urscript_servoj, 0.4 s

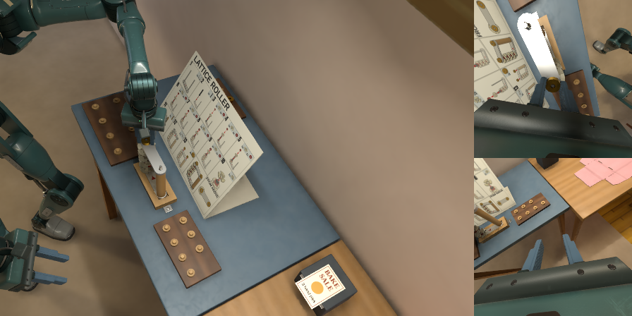R joints 116 67 -120 112 -96 37 19, 540 -256 217, 61 35 -71, 50 -87 0, 39. L joints 100 35 -101 89 -82 85 -20, 507 167 172, 0 0 -100, -95 -30 0, 26. Torso joints 385. Base. Camera 904 -462 1131, -12 58 -81, 92 37 13
servoj([2.0228, 1.1767, -2.1022, 1.9472, -1.6836, 0.6432, 0.3238]) # right
rq_move(165) # right
servoj([1.7517, 0.6179, -1.7676, 1.5604, -1.4241, 1.4845, -0.3481]) # left
rq_move(194) # left
set_torso([0.385])
set_base([0.000, 0.000, 0.0000])

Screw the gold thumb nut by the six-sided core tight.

servoj([1.7202, 0.6246, -1.7219, 1.5634, -1.4515, 1.5089, -1.3019]) # left
rq_move(255) # left
